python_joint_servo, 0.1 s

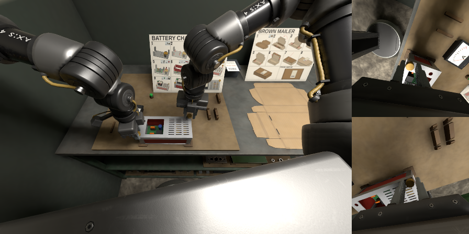R joints 120 17 -118 127 -58 12 -143, 412 -132 116, 0 0 -100, -34 -94 0, 27. L joints 112 12 -104 132 -69 10 116, 368 94 117, 0 0 -100, 100 -6 0, 27. Torso joints 718. Base. Head -11 55. Camera 121 -14 543, 56 -11 -82, -19 -98 0
right.servo_j([2.086, 0.289, -2.066, 2.215, -1.016, 0.203, -2.501])
right.gripper.move(0.027)
left.servo_j([1.956, 0.217, -1.813, 2.310, -1.204, 0.173, 2.024])
left.gripper.move(0.027)
torso.move(0.718)
base.move(0.000, 0.000, 0.000)
head.move(-0.192, 0.960)

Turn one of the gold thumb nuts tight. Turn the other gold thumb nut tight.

right.servo_j([2.085, 0.287, -2.072, 2.214, -1.010, 0.199, -2.841])
right.gripper.move(0.022)
left.servo_j([1.957, 0.214, -1.823, 2.310, -1.196, 0.168, 2.330])
left.gripper.move(0.022)
torso.move(0.720)
